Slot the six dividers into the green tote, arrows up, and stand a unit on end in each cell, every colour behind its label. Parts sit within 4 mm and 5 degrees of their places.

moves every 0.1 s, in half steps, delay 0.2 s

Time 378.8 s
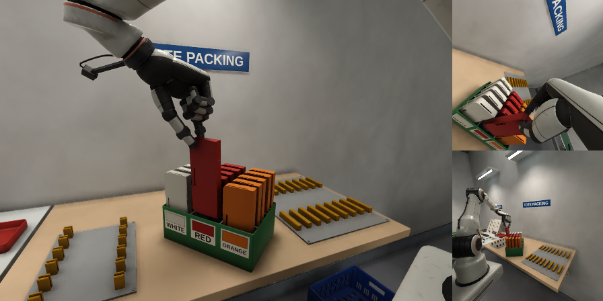C514 R482525377539592490549489587004t522549677i522584679m510564589r486561580l469559572e540447316

R502510498
R504504501
hold
hold
hold
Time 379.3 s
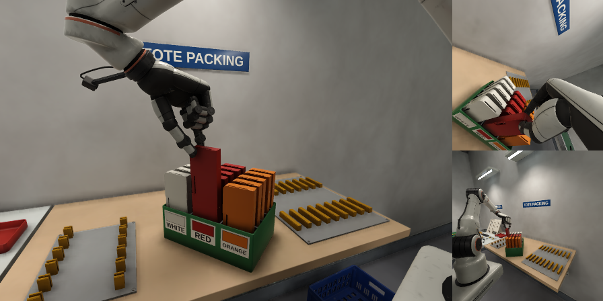C514 R483530377539592491548488587004t522549677i522584679m510564589r486561580l469559572e540447316

hold
hold
R502516500498500502500
R502536500
R502548500
R502550498
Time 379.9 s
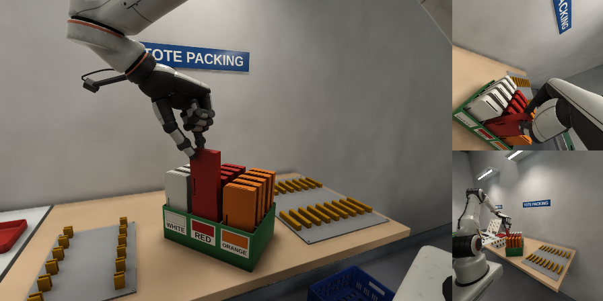C514 R482532377538592490548489587004t522549677i522584679m510564589r486561580l469559572e540447316

R502546498
R504538501500500502500
R504532501
R502524500
R502518500
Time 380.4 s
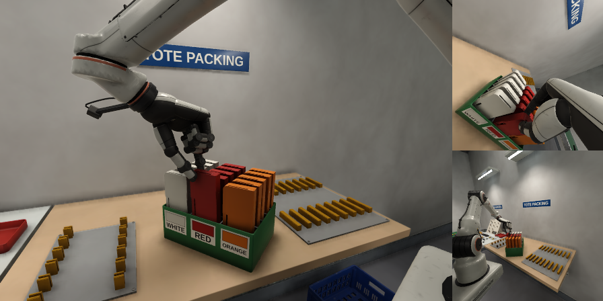C514 R482544377538592490548490587004t522549677i522584679m510564589r486561580l469559572e536450317

R502514498
R504508499
R504504501
hold
hold
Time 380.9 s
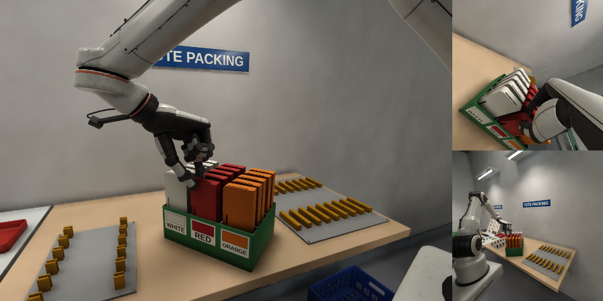C514 R482550377538592490548490587004t522549677i522584679m510564589r486561580l469559572e535451318

R502498498
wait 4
Rt502520493i504479492
Rt500507498i501493498
Rt500499500i500501500
Rt500499500
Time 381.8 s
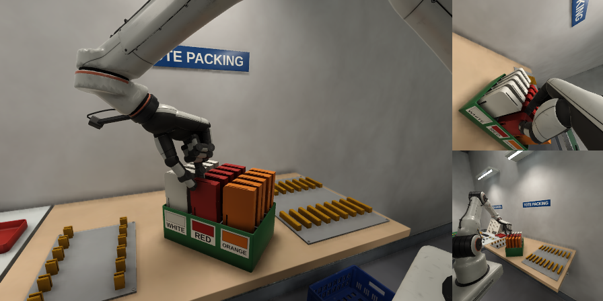C514 R482550377538592490548490587004t522548677i522584678m510564589r486561580l469559572e535451318

Rt500499500i499501500
Rt500499500i499501500
Ri500501500
R502498498
Rt501498500i500502500
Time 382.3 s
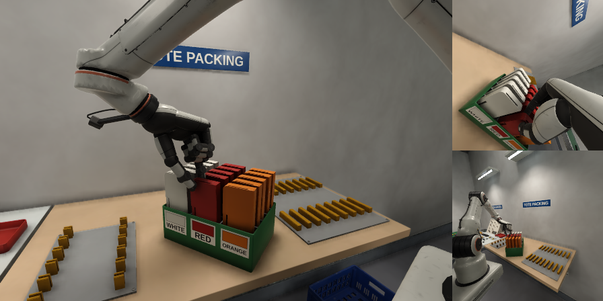C514 R482550377538592490548490587008t521546677i522587679m510564589r486561580l469559572e535451318

R502498498t500497500i499504499m500497504r500497504l501498503
R502498498i499503499m500499505r500496505l501497505
Ri500501500m499499510r500498508l501497508
Ri500499500m499501507r500499505
R502498498m499500504r500500503l501500505
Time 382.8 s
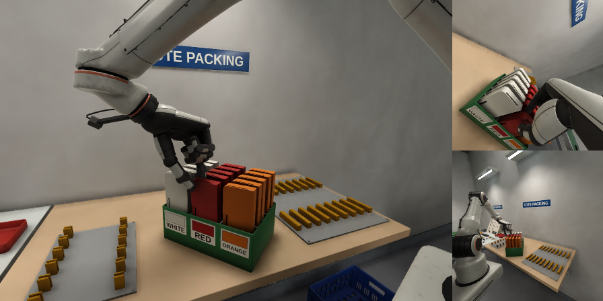C514 R482550377538592490548490587012t521543677i521591678m510562594r486558584l469556577e535451318

Rm500500503r500500503
R502492498m500500503r500500503l501500503
R502486500m500500503r500500503
R504484503m500500503r500500503
R505488505m500500503
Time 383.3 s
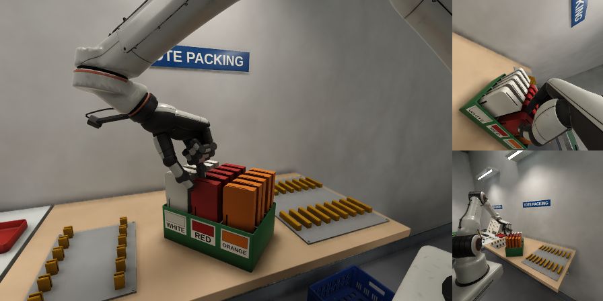C514 R482549376538592490548490587012t521543677i522590678m509562601r486557591l470556584e535451318

R507490505m500500503
R506486503
R506470503i500499500m499500501
R505454505498500502500
R510458514494500509500
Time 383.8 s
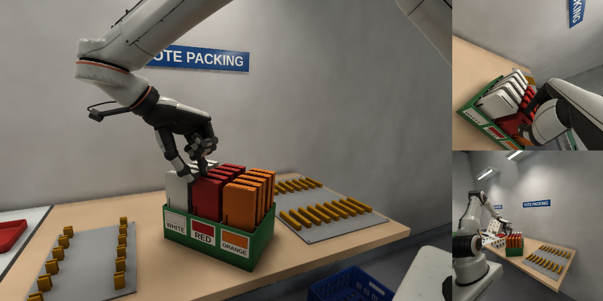C514 R483546377538592490548490587011t521543677i522590678m509562605r486557593l470556584e536450318

R516470527491502515500
R524482540488504522500i501500500
R526488549485504528500m499500500
R530488554485504532500
R530488554484504534500
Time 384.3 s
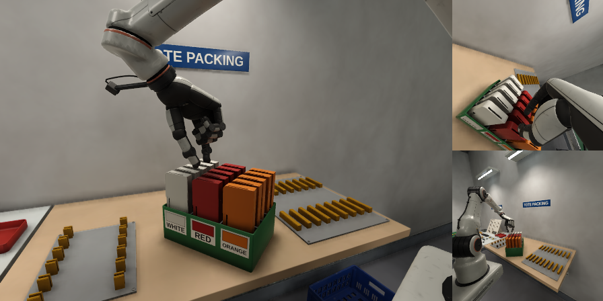C514 R485538384525595482550504586011t521543677i523589678m508562605r486557593l470556584e544445319

R532490554484504534500
R532492554484504534500
R532492554485504532500m499500500
R528492549487504530500
R524500540490504525500m499500500
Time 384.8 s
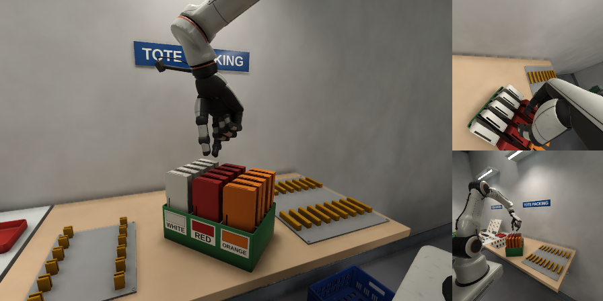C514 R491536398494594465547533582011t521543677i523589678m508562605r486557593l470556584e558440324

R517508529493502519500i501500500
R510520516
R505524505499500504500i501501500m499500500
R502518498i501501500
Ri501501500
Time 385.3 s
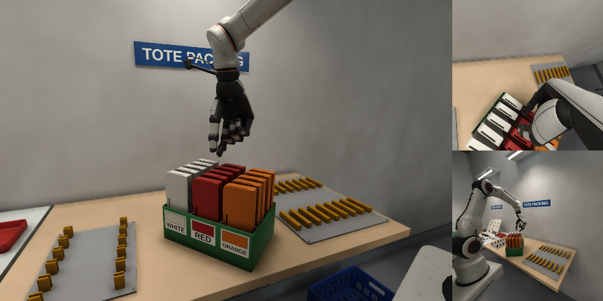C514 R494537406478588458542547577011t521543677i524589678m507562606r486557593l470556584e563439329

hold
Rm499500500
hold
Ri500501500
Ri501501500
Rm499500500
R500498498
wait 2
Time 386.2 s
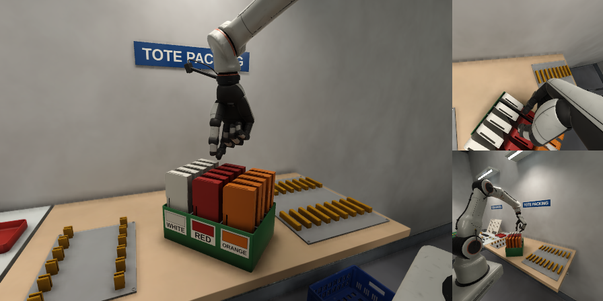C514 R494540406478588458542548577011t521543677i527589678m505562606r486557593l470556584e563440329

Rm499500500
Ri501500500
hold
R502502498m499500500
R505506497
R507508497500502500500i500501500
R507508497i501501500m499499499
R507508497
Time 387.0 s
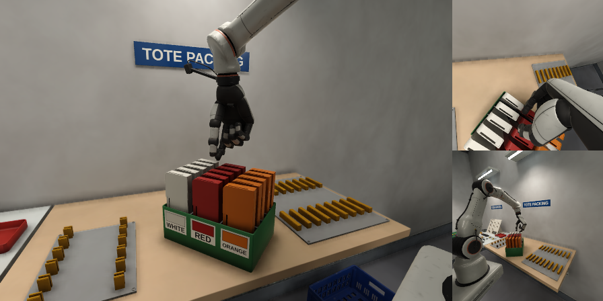C514 R494541406478588458542548577011t521543677i529589678m504562606r486557594l470556584e563440329

R507508497m498500500
R504508499
R502510498
R502510498i501500500m499500500
R502506498
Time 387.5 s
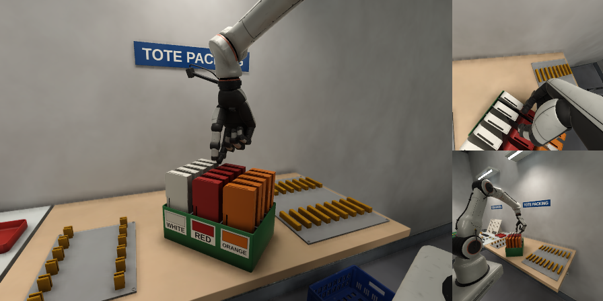C514 R495543406477588458543548577011t521543677i530589678m502562606r486557594l470556584e563440329

R504502499
R507500497i498501501
R509498495m499500500
R509496495i499500500
R507496495i498500500
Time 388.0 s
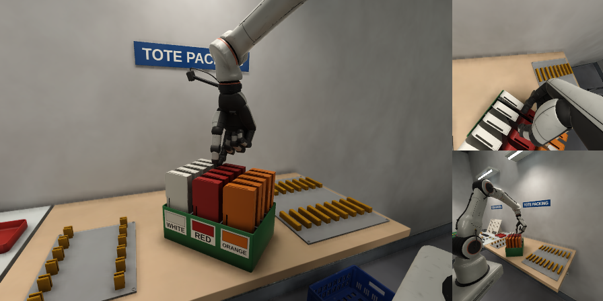C514 R496545405478588458543548577011t521543677i531589678m502562606r486558594l470556584e563440329

R507494495i497500500
Ri496500500
R507496497i496500499r499500500
R504498499500500500500i495500499
Ri495500499
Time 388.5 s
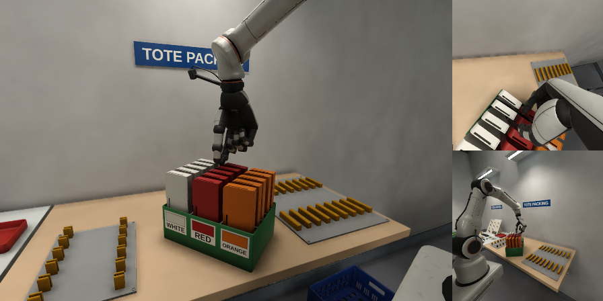C514 R497544405477588458542547577011t521543677i529590679m501562605r486557594l470556584e564439328

Ri495500500
Ri494500500
hold
hold
R500500498i495501500r501500500
